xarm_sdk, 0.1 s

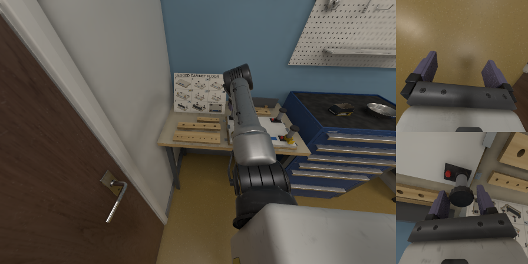R -20 -890 971, 0 0 -100, 91 42 0, 57. L 75 360 392, -31 43 -84, 93 31 -19, 94. Base. Head -85 44. Camera 167 -82 1490, 6 -72 -69, -100 -9 0
right.set_servo_cartesian([-20.2, -889.9, 970.8, -179.9, -0.1, 115.1])
right.set_gripper_position(516)
left.set_servo_cartesian([74.6, 359.7, 391.8, -167.6, -30.2, 102.1])
left.set_gripper_position(850)
base.move(0.0, 0.0, 0.0)
head.move(-84.9, 44.0)

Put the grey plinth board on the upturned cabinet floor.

right.set_servo_cartesian([-18.7, -873.7, 992.8, -179.9, 0.0, 115.1])
left.set_servo_cartesian([74.8, 359.7, 391.9, -167.6, -30.2, 102.1])
base.move(-0.1, 0.0, 0.0)
head.move(-84.8, 44.1)
